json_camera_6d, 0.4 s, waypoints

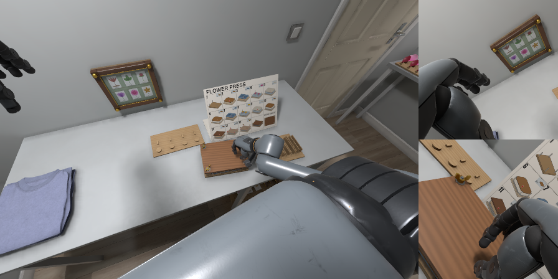R 139 68 735, 1 57 82, -53 -69 49, 8, tips 17 29 123, 25 63 125, 6 44 75, -13 40 67. L -353 -99 288, 0 57 82, 47 72 -50, 96, tips 17 13 122, 29 -106 123, 6 -107 125, -18 -107 121. Base. Head -28 55. Camera 757, 0 -57 -82
{"right": {"position": [0.139, 0.068, 0.735], "rotation": [-0.848, 0.440, -0.294, -0.529, -0.695, 0.487], "gripper": 0.008, "thumb": [0.017, 0.029, 0.123], "index": [0.025, 0.063, 0.125], "middle": [0.006, 0.044, 0.075], "ring": [-0.013, 0.040, 0.067]}, "left": {"position": [-0.353, -0.099, 0.288], "rotation": [0.883, -0.386, 0.269, 0.470, 0.724, -0.505], "gripper": 0.096, "thumb": [0.017, 0.013, 0.122], "index": [0.029, -0.106, 0.123], "middle": [0.006, -0.107, 0.125], "ring": [-0.018, -0.107, 0.121]}, "base": [0.000, 0.000, 0.000], "head": [-0.490, 0.962]}

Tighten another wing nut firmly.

{"right": {"position": [0.112, 0.057, 0.741], "rotation": [-0.532, 0.698, -0.479, -0.847, -0.433, 0.310], "gripper": 0.008, "thumb": [0.017, 0.030, 0.124], "index": [0.025, 0.063, 0.125], "middle": [0.006, 0.044, 0.075], "ring": [-0.013, 0.040, 0.067]}, "left": {"position": [-0.353, -0.099, 0.288], "rotation": [0.882, -0.386, 0.268, 0.470, 0.724, -0.505], "gripper": 0.096, "thumb": [0.017, 0.013, 0.122], "index": [0.029, -0.106, 0.123], "middle": [0.006, -0.107, 0.125], "ring": [-0.018, -0.107, 0.121]}, "base": [0.000, 0.000, 0.000], "head": [-0.492, 0.961]}
